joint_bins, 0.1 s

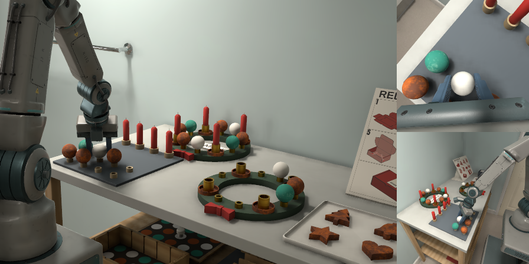R joints -26 15 -4 129 32 16 -49, 469 199 38, 30 26 -92, 67 -75 1, 42. Torso joints 395. Base. Camera -449 -787 491, 79 55 -28, 58 -82 3

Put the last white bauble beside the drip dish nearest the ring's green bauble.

128 128 128 128 128 128 128 87 128 128 128 128
